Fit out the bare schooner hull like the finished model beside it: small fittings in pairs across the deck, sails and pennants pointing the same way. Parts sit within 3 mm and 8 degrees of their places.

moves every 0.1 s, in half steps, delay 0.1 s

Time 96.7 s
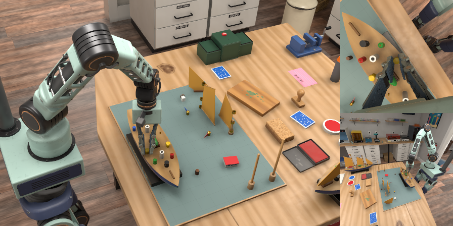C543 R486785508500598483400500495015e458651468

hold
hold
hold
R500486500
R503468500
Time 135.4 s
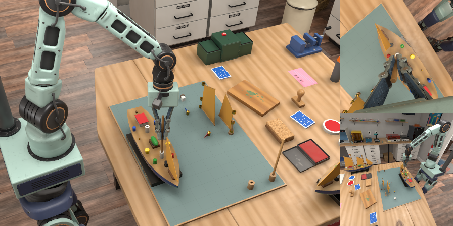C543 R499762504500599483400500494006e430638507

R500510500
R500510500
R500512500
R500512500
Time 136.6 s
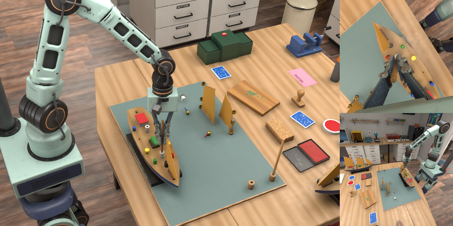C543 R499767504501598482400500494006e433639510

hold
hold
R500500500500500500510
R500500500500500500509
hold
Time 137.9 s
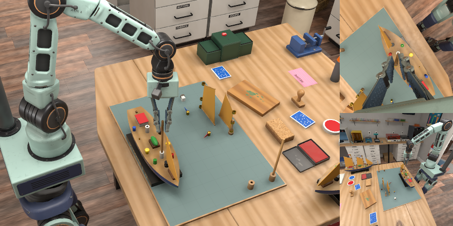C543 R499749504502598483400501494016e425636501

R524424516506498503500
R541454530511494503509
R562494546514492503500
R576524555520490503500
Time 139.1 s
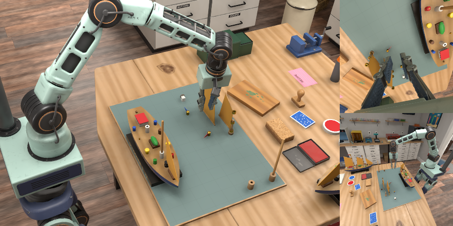C543 R539754532493598519403498474025e459653517

R577550556521488504500
R577550556521490504500
R576548557523490506500
R572546553520490506500
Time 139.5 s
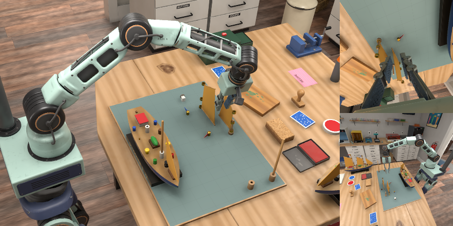C543 R556765544487593533406499465025e478671517

R562544543518492504500
R546536533514496503500
R525526517508498500500
R511520509
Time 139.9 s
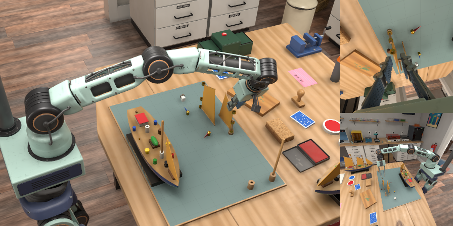C543 R567773553481589542408499460025e493697513

R503510503503500500500
hold
hold
hold
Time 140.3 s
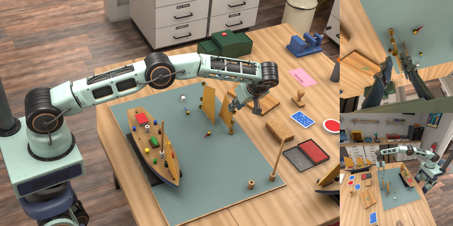C543 R568775553480588543409499459025e495701512

R501516501
R501532501
R500536500
R500528500500500497500
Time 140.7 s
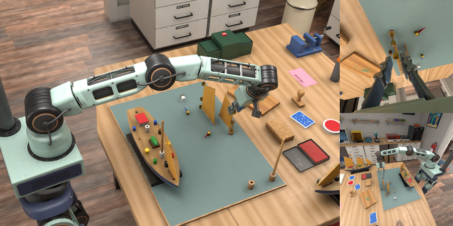C543 R568780554480588543409499459025e496703512

R500514500
hold
R500500500
R500500500500500500476
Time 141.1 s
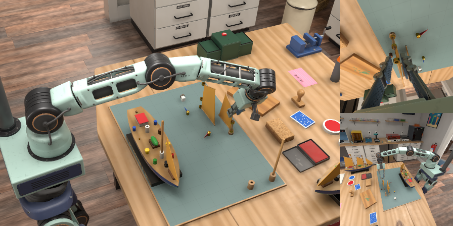C543 R568782554481588543409501460025e495703513

hold
R500500500
hold
hold
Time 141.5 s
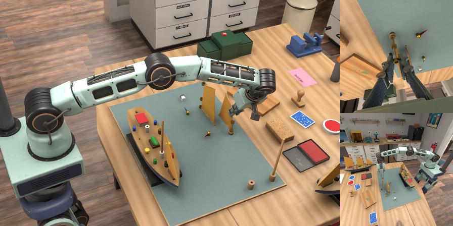C543 R568782554481588543409501460014e495703513

hold
hold
hold
hold
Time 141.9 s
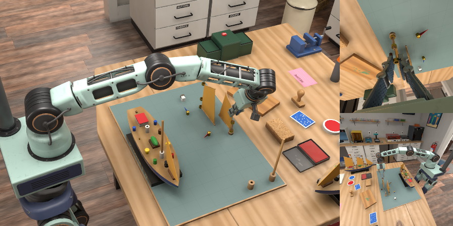C543 R568782554481588543409501460014e495703513

hold
R500480500
R500456500
R500426500
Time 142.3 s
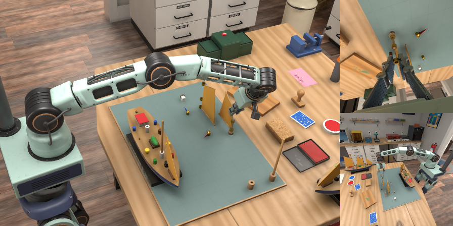C543 R568779554481588543409500460014e495702512

R500406500
R497396497
R492394494
R483396489
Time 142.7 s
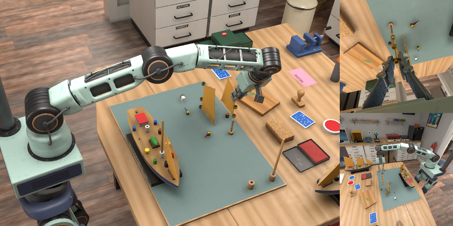C543 R568759553482588543409501460014e493695511

R473400481
R461408471
R451416464500500503500
R440424456e443412494
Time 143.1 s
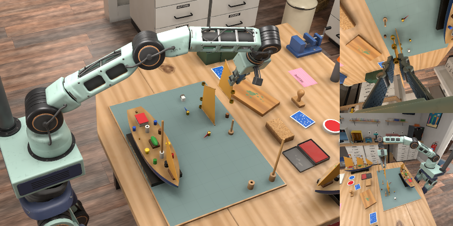C543 R561738548482588544408501460014e488681509

R434438450501498501500
R424450445501498501500
R421460440
R420470438500500503500
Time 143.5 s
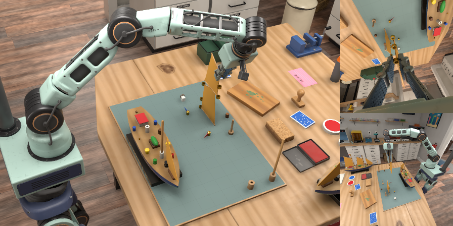C543 R546725537481587545408501460014e473661506

R416478437
R417484436500498503500
R416486434
R417488436
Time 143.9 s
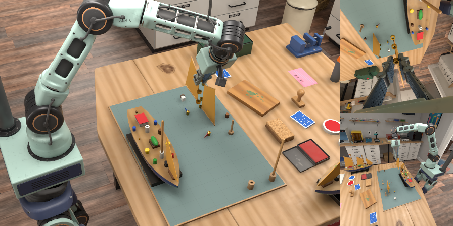C543 R527720524481587546408501460014e456647501

R417488436500500503500
R417488436
R421488440
R435492448500498503500
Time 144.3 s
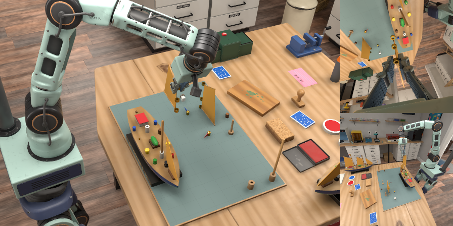C543 R509717510481587546408501460014e439639494

R451500461
R475510477
R490514490
R500512497
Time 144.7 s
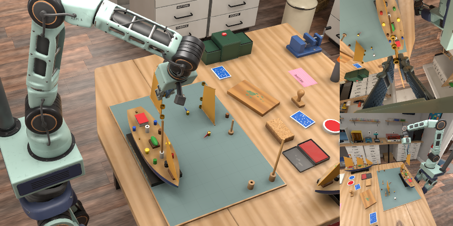C543 R500717503480586546409500460014e431636491

hold
hold
hold
R500502500499500499500
R500504500499500496500
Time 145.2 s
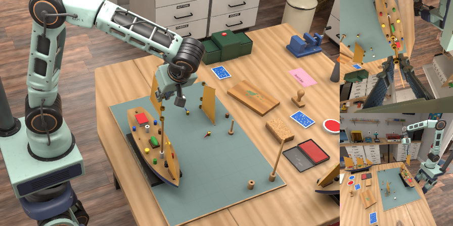C543 R500718503479586546409500459014e431636491

R499506501
R499506501
R501508501
R501508499
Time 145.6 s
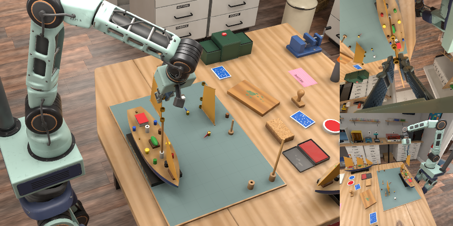C543 R500720503481587546409501459014e430636491

R500508500
R500506500
R500504500
hold
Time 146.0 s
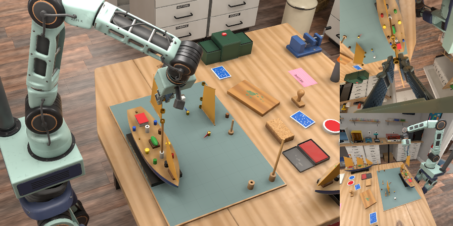C543 R500721503481587546409501459014e430636491

hold
hold
R500518500
R500538500
R500550500
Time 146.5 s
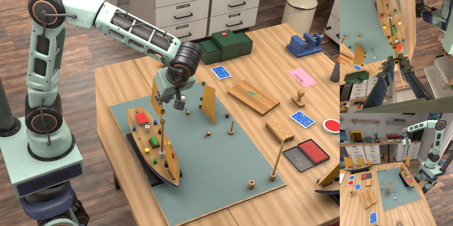C543 R500723503481587545409501459014e431636491

R500554500
R500556500
R500558500
R500556500
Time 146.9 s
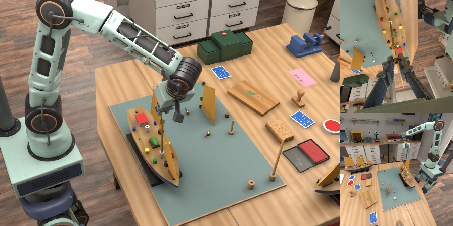C543 R500735503481587546409501459014e436638492

R500558500
R500556500
R500554500
R499548499
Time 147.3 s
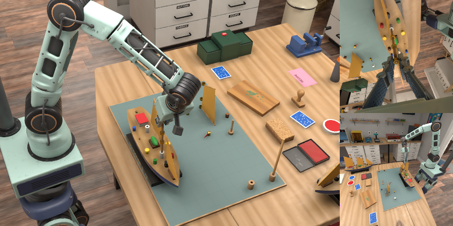C543 R500747503481587546409501459014e442640493

R500540500
R500532500
R500522500
R500512500
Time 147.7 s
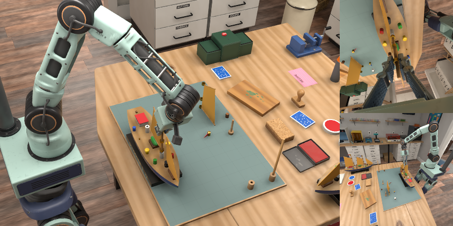C543 R500757503481587546409501460014e447642493

hold
hold
R500500500500500500500
hold
hold
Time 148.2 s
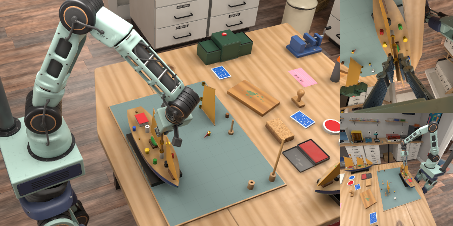C543 R500758503481587546409501460014e448642493

hold
R500500500500500500510
R500500500500500500509
hold
hold
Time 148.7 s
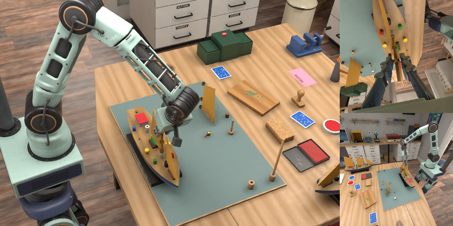C543 R500758503481587546409501460023e448642493

hold
R500488500
R500470500
R500444500
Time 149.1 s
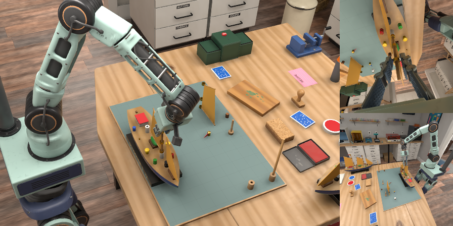C543 R500756503481587546409501460023e447642493

R501416501499502501500
R506400506
R513398513500502500500
R525408529500504500500
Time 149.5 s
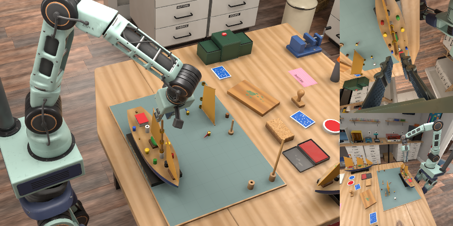C543 R500737504481587545408501461023e438638492

R541420547501506501503
R555448561501508501500
R567478571501510501500
R570504577501510501500
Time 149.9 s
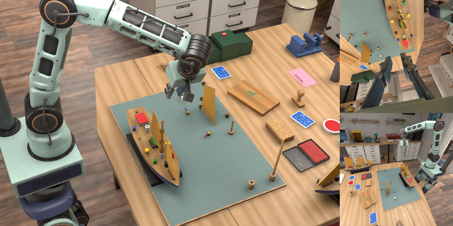C543 R510722514484587546406500465026e436638494

R571522579503510500500
R569536576503510500500
R566544573501512499500
R566548573501512499500
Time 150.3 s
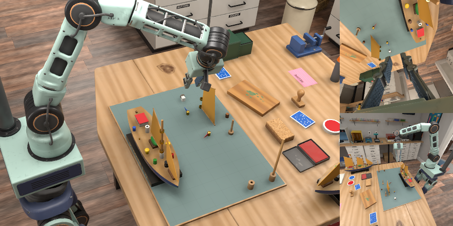C543 R525728531486587547404499472026e449643500

R566548573501510499500
R567552571501510499500
R566554570501512499500
R564556569501512499500
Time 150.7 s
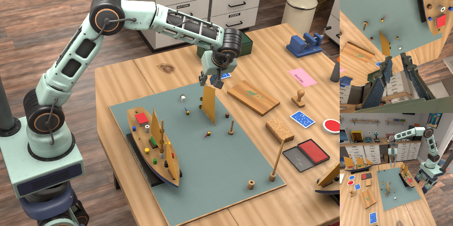C543 R540738546489587549402499479026e461652507

R562558566501510499500
R560566564501510499500
R557572559501510496500
R550578554501508496500
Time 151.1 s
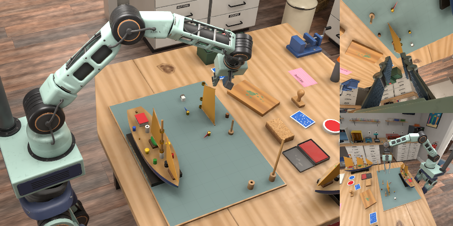C543 R553751560492587549401499486026e473664514

R546584550501508499500
R542590543501508499500
R535598536501506499500
R528602529501506499500
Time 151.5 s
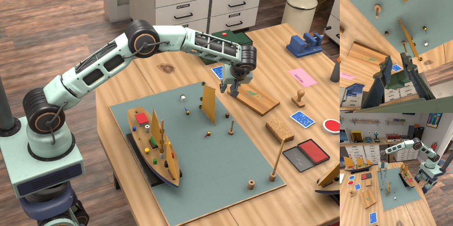C543 R562770571495586550400499491026e483679520

R522604520
R515596513
R508580506
R504558501500502497500
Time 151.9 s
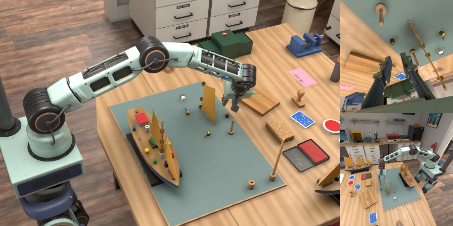C543 R566791575496586550400499493026e489694522

R501536501
R500520500
hold
R500500500
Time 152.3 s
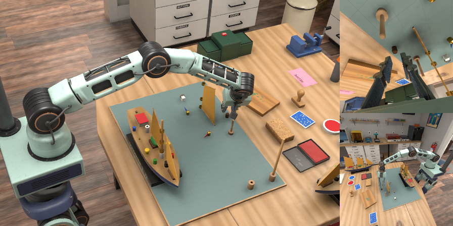C543 R567798575497586550400500494026e491699523

hold
hold
hold
R500518500
R500534500
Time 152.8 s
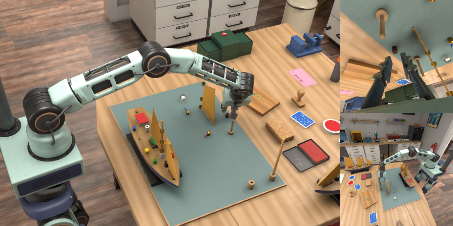C543 R567798575497586550400500494026e491699523

R500538500
R501528499
R501516499
hold
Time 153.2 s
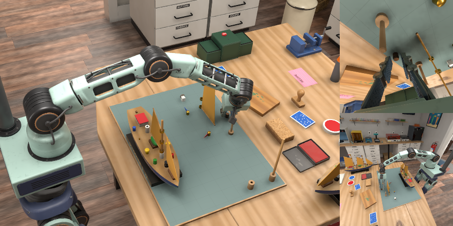C543 R567805575497586550400500494026e492704523

hold
R500498500500500500474
hold
R500500500
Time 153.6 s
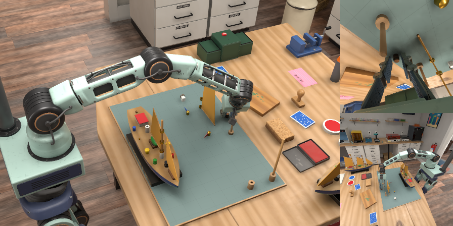C543 R567805575497586550400500494023e492704523

hold
hold
hold
hold
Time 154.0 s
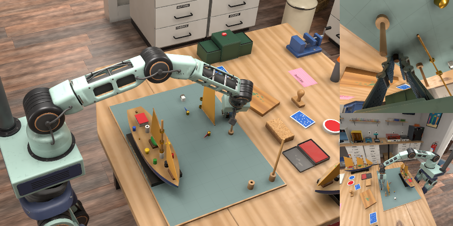C543 R567805575497586550400500494015e492704523

hold
R500478500e493486507
R500452500
R496422501
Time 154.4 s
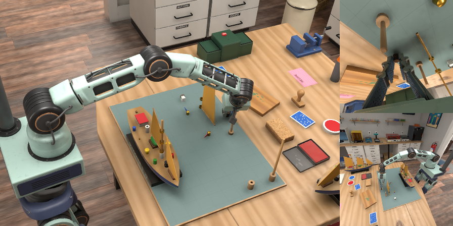C543 R567802575497586551400500494014e492703523

R493404501499498501500
R491392503499494501500
R486392506500490500500
R479396510500486500500
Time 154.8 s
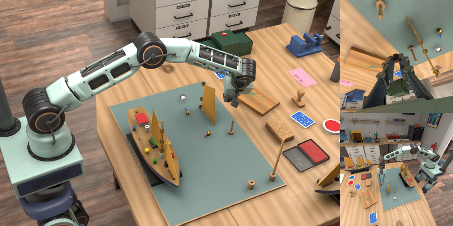C543 R565781576496586550400500491014e488691523

R469398514499482501500
R452408522500472503500
R433428529501460501500
R415460536500448500500
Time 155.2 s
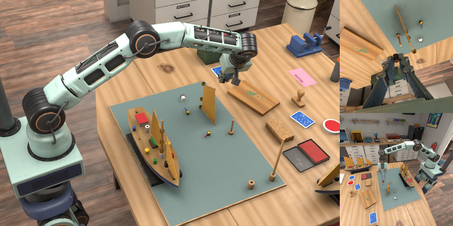C543 R557760579487586549403500474014e483681523

R403490539499442501500
R404510530500438503500
R411514515501434501500
R418516493500434500500
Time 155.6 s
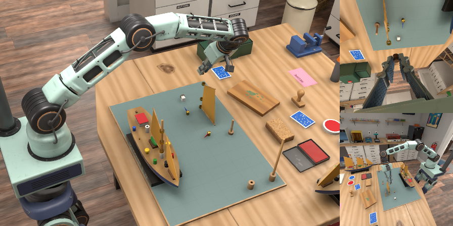C543 R536758586468587538424500435014e479679527

R425514478499434501500
R435514463499434501500
R444516451499434501500e489498517
R447516443499434501500
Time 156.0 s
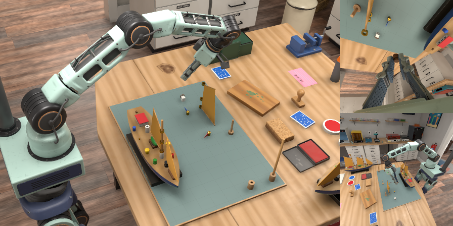C543 R521761581454587518465501406014e477678531

R450514437499434501500
R450514434499432501500
R453514434500434500500
R453514434500434500500
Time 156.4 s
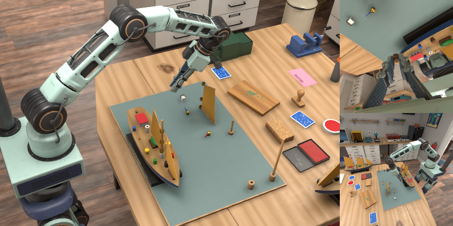C543 R509764567450586493514501401014e472674533

R453514437499434499500
R453516437497434500500
R453514437497434500500
R455514437500434500500
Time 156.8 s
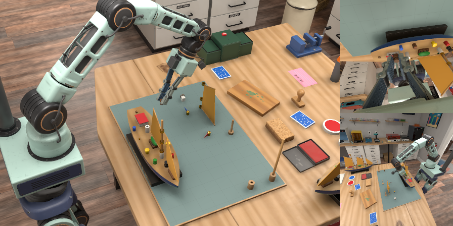C543 R499767553460586470560500420014e464665532

R454514436500432500500
R454514436500434500500
R454514439500436500500
R454518439500436500500
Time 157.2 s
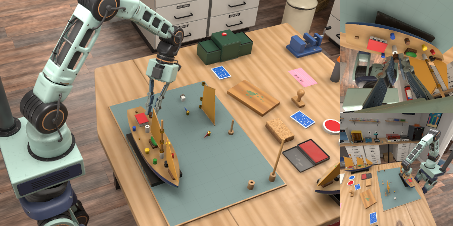C543 R489771539479587455591500459014e453654528

R455524443500438500500
R464532454499450499500
R473538467499464501500
R486534483499482501500
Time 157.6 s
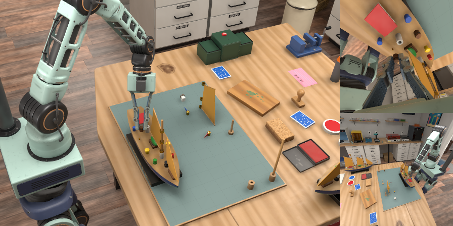C543 R480777528500587450600500501014e442647523

R496524496
R500514500
hold
hold
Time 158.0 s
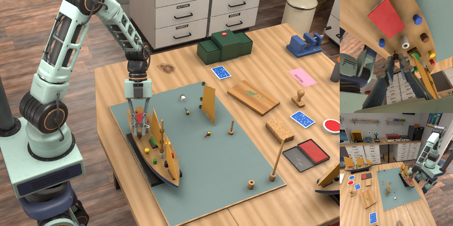C543 R479781526502586450600500505014e443648525

hold
R500506500
R499512499
R497512500
R499512501
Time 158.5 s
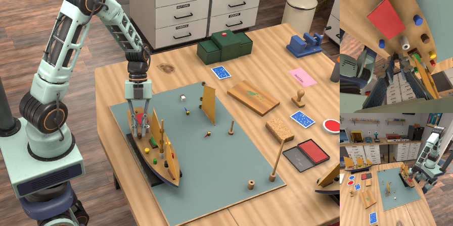C543 R479783526502586450600500505014e444648526

R500512500
R500512500
R500506500
R500504500
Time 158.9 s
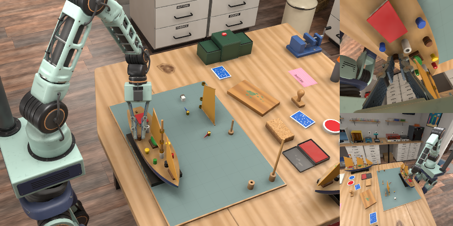C543 R478785526502586449600500505014e445650527

hold
hold
R500500500500500500500
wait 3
R500500500500500500510
R500500500500500500509
hold
